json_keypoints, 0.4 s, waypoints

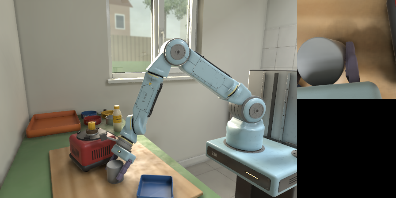R 648 -120 897, 66 18 -73, 26 -97 0, 67. Base. Camera 787 510 1277, -43 -88 -18, -90 44 -1
{"arm": {"points": [568.9, -141.4, 984.8, 636.4, -78.0, 896.8, 658.7, -162.4, 896.5]}, "base": [0.0, 0.0, 0.000]}

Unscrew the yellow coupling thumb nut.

{"arm": {"points": [568.7, -142.1, 987.5, 635.6, -76.5, 899.6, 659.2, -165.3, 899.2]}, "base": [-0.1, 0.4, 0.000]}
